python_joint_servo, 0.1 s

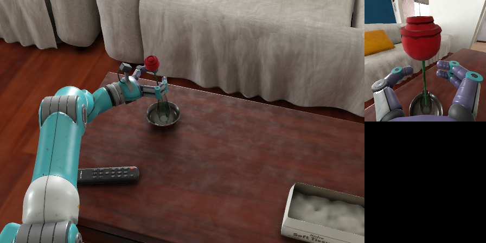R joints -21 81 58 -136 87 -154, 690 25 180, 74 -67 0, -67 -74 1, 40, tips 0 -28 109, 10 26 109, -10 26 109. Torso joints 306. Camera -274 -364 1124, 64 22 -74, 30 -95 -2
arm.servo_j([-0.367, 1.408, 1.011, -2.374, 1.512, -2.689])
arm.gripper.move(0.040)
arm.move_thumb(0.000, -0.028, 0.109)
arm.move_index(0.010, 0.026, 0.109)
arm.move_middle(-0.010, 0.026, 0.109)
torso.move(0.306)

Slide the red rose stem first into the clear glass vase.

arm.servo_j([-0.372, 1.406, 1.016, -2.373, 1.518, -2.689])
arm.gripper.move(0.046)
arm.move_thumb(0.000, -0.033, 0.110)
arm.move_index(0.010, 0.033, 0.112)
arm.move_middle(-0.010, 0.033, 0.112)
